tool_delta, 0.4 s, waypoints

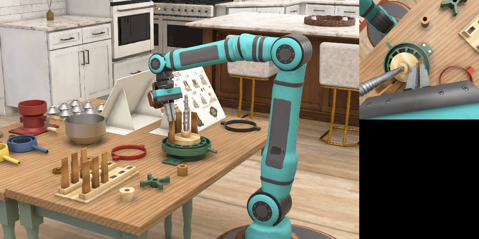R -32 632 2195, 18 95 -28, -87 2 -49, 6. Camera 798, 0 28 96, 100 0 0

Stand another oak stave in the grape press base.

R499500501501500500517
